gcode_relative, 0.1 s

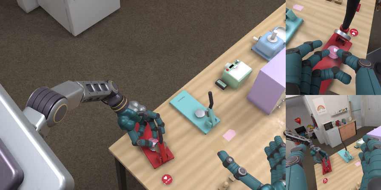R 385 -751 481, 93 36 -7, 33 -90 -29, 202, tips 0 -119 232, 37 116 235, 0 116 235, -37 116 235. L 620 -394 89, -30 -60 -74, -91 42 3, 24, tips 0 27 231, 37 -52 235, 0 -26 236, -37 34 156. Camera -164 -357 1701, 54 1 -84, 3 -100 1

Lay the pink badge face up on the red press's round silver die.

T1 G91 G1 X-0.1 Y-0.1 Z0.0
T2 G91 G1 X-0.8 Y-2.0 Z-5.2 A0.0 B0.0 C0.0 S9.3
